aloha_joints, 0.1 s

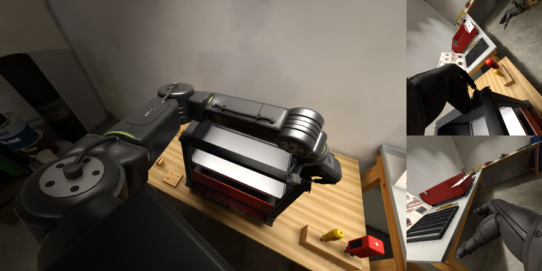R joints -25 5 38 100 14 -13 79, 361 -521 237, 90 5 -43, 5 -100 0, 81, tips 13 -10 103, 18 85 105, 3 89 105, -11 90 102, -24 87 86. L joints 73 31 -76 119 57 -68 19, 448 -27 449, 17 5 -98, -42 91 -3, 1, tips 14 -28 91, 16 -46 91, 6 -37 54, -8 -35 48, -18 -35 44. Torso joints 828. Base. Head 41 49. Camera 112 49 855, 49 44 -75, 66 -75 0
[1.267, 0.538, -1.329, 2.085, 0.998, -1.185, 0.339, 0.01, 0.014, -0.028, 0.091, 0.016, -0.046, 0.091, 0.006, -0.037, 0.054, -0.008, -0.035, 0.048, -0.018, -0.035, 0.044, -0.434, 0.095, 0.655, 1.753, 0.252, -0.235, 1.378, 1.00, 0.013, -0.010, 0.103, 0.018, 0.085, 0.105, 0.003, 0.089, 0.105, -0.011, 0.090, 0.102, -0.024, 0.087, 0.086, 0.828, 0.000, 0.000, 0.000, 0.719, 0.851]

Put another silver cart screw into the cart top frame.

[1.251, 0.537, -1.336, 2.083, 0.978, -1.171, 0.339, 0.00, 0.014, -0.034, 0.088, 0.017, -0.042, 0.089, 0.006, -0.037, 0.055, -0.008, -0.035, 0.048, -0.018, -0.035, 0.043, -0.435, 0.096, 0.655, 1.752, 0.253, -0.234, 1.378, 1.00, 0.013, -0.011, 0.103, 0.017, 0.089, 0.104, 0.003, 0.090, 0.106, -0.010, 0.090, 0.103, -0.024, 0.088, 0.086, 0.828, 0.000, 0.000, 0.000, 0.717, 0.851]
